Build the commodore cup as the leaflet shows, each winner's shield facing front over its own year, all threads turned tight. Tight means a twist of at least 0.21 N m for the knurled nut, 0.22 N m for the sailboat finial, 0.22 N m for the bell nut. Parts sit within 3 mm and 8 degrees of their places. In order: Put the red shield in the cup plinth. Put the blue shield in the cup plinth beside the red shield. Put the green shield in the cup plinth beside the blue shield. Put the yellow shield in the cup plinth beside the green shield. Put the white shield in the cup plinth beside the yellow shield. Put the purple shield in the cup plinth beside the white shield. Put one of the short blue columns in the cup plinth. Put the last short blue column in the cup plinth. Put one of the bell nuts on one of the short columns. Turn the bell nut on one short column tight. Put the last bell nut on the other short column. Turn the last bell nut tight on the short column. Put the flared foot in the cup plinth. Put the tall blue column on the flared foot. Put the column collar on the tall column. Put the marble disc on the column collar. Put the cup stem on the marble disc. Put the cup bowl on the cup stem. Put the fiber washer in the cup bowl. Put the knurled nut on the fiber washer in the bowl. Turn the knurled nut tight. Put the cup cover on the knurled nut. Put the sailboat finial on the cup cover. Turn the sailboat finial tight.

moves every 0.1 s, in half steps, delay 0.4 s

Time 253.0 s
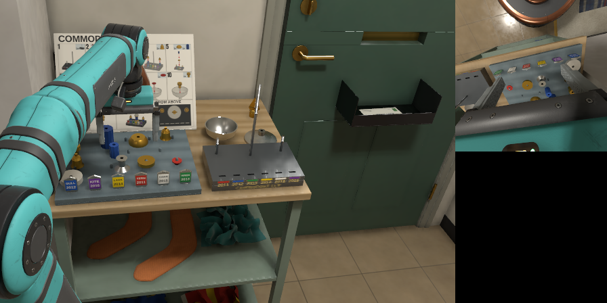C534 R458657478500600500402500478110

hold
hold
hold
hold
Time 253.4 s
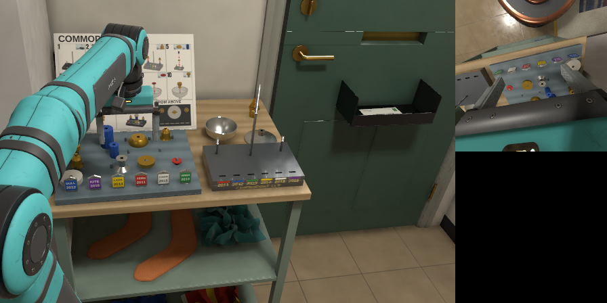C534 R458657478500600500402500478110

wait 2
E500505
E500524
E500555
E499591
E499620
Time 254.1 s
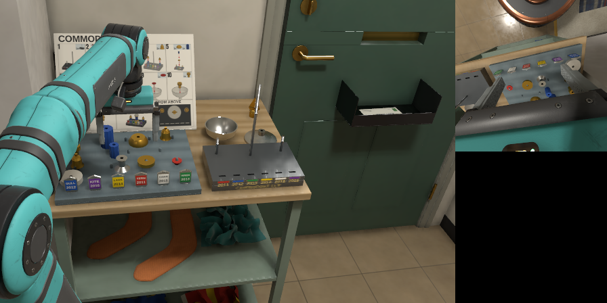C534 R458657478500600500402500478110

E498637
E498639
E498625
E499597
